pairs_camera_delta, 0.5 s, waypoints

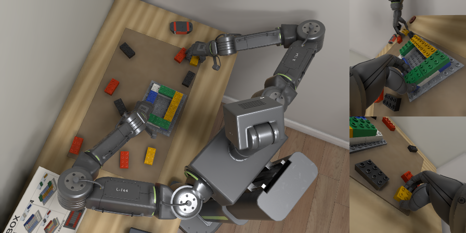R 84 -241 1454, -10 27 96, -93 -36 1, 27, tips 12 18 104, 20 57 105, 5 58 105, -9 36 47, -19 36 43. L -109 -5 1337, -10 27 96, -38 88 -28, 27, tips 12 -18 104, 20 -58 105, 5 -58 105, -8 -34 48, -18 -34 44. Base. Camera 1346, 10 -27 -96

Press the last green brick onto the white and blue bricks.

R: position x=+0 y=+0 z=+0 grip=-15 thumb thumb_x=+1 thumb_y=+15 thumb_z=-4 index index_x=-1 index_y=-8 index_z=-2 middle middle_x=+0 middle_y=-7 middle_z=-2 ring ring_x=+0 ring_y=+0 ring_z=+0 little little_x=+0 little_y=+0 little_z=+0 | L: position x=-1 y=+4 z=+10 rotation rx=-0.1 ry=+0.0 rz=-0.1 grip=-17 thumb thumb_x=+6 thumb_y=-43 thumb_z=-22 index index_x=-3 index_y=+22 index_z=-9 middle middle_x=-1 middle_y=+22 middle_z=-11 ring ring_x=+0 ring_y=+0 ring_z=+0 little little_x=+0 little_y=-1 little_z=+0 | base forward=+0 left=+0 turn_left=+0.0
